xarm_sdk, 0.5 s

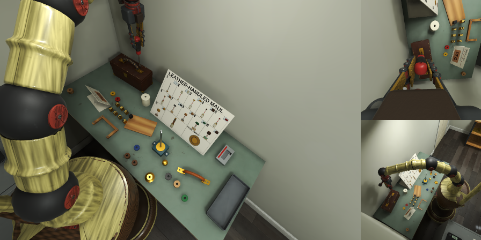R 770 35 325, 1 0 -100, -86 51 -1, 31. Base. Camera 54 -276 886, 50 0 -87, 20 -97 12
arm.set_servo_cartesian([770.2, 34.7, 324.5, -179.4, 0.3, -120.4])
arm.set_gripper_position(198)
base.move(0.0, 0.0, 0.0)

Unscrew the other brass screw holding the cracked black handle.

arm.set_servo_cartesian([767.6, 33.1, 307.6, -179.4, 0.9, -163.5])
arm.set_gripper_position(139)
